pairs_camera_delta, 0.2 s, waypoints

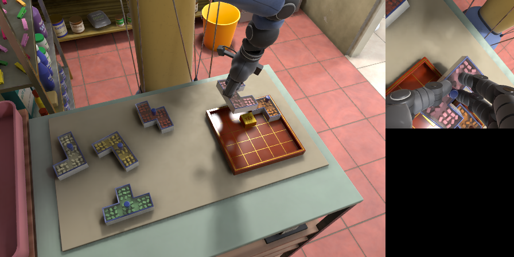R 120 -128 968, -18 40 90, 44 -79 43, 7, tips 0 -8 173, 15 23 178, -15 20 177. Base. Camera 828, 4 -58 -81

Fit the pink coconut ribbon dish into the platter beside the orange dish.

position x=+15 y=+17 z=-11 rotation rx=+0.4 ry=-10.5 rz=-14.2 grip=-7 thumb thumb_x=+0 thumb_y=+13 thumb_z=-8 index index_x=+0 index_y=+0 index_z=+0 middle middle_x=+0 middle_y=-16 middle_z=-6 | base forward=+0 left=+1 turn_left=+0.0
